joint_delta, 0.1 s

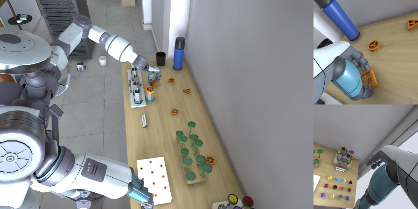R joints 120 89 -42 121 -87 113 -137, 407 -499 1446, 0 0 -100, 96 -27 0, 119, tips 21 -14 152, 30 130 154, 6 130 155. L joints 117 78 -122 110 41 -60 93, 639 543 891, 0 -1 -100, -77 -64 0, 43, tips 21 -23 153, 34 -86 155, 9 -88 155. Torso joints 498. Base. Camera 473 -688 1931, 10 68 -72, 99 -15 0

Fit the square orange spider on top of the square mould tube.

R500500500501500501501500t500500500i500500500 L530548529523537492407483t501487498i499506499m500503498 B500500500
